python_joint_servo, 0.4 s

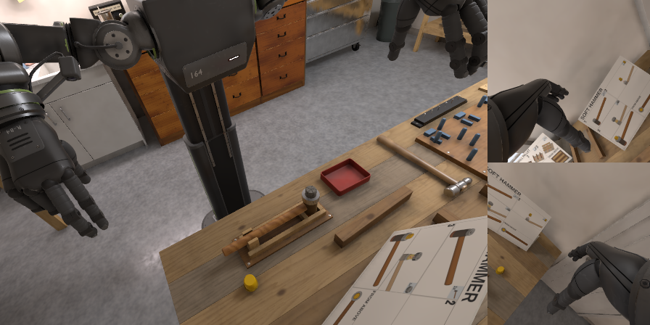R joints 14 109 -3 124 91 -58 37, 438 -363 453, 0 0 -100, 100 0 0, 81, tips 13 -11 103, 20 89 104, 5 90 105, -9 33 56, -18 33 50. L joints 132 30 -116 98 83 -62 60, 583 92 517, 14 9 -99, -98 16 -13, 81, tips 13 10 103, 18 -89 104, 3 -90 105, -11 -90 102, -24 -88 86. Torso joints 882. Base. Camera 738 -272 688, -65 31 -70, 55 82 -15
right.servo_j([0.243, 1.911, -0.056, 2.160, 1.584, -1.004, 0.646])
right.gripper.move(0.081)
right.move_thumb(0.013, -0.011, 0.103)
right.move_index(0.020, 0.089, 0.104)
right.move_middle(0.005, 0.090, 0.105)
right.move_ring(-0.009, 0.033, 0.056)
right.move_little(-0.018, 0.033, 0.050)
left.servo_j([2.300, 0.517, -2.031, 1.714, 1.453, -1.075, 1.048])
left.gripper.move(0.081)
left.move_thumb(0.013, 0.010, 0.103)
left.move_index(0.018, -0.089, 0.104)
left.move_middle(0.003, -0.090, 0.105)
left.move_ring(-0.011, -0.090, 0.102)
left.move_little(-0.024, -0.088, 0.086)
torso.move(0.882)
base.move(0.000, 0.000, 0.000)

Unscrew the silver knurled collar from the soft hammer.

right.move_thumb(0.013, -0.010, 0.103)
left.servo_j([2.236, 0.474, -2.076, 1.767, 0.985, -0.798, 0.834])
